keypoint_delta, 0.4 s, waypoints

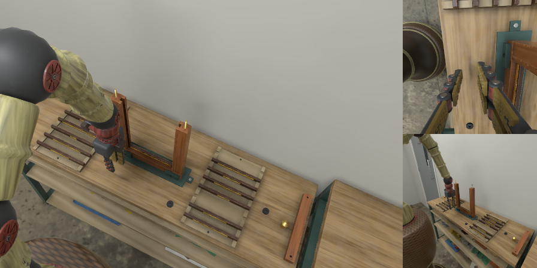R -176 1006 526, 1 100 0, 41 0 91, 27. Base. Camera 1103, 10 83 55, 99 -12 0

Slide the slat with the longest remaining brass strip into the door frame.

R394509569498500499498501499 B500500500
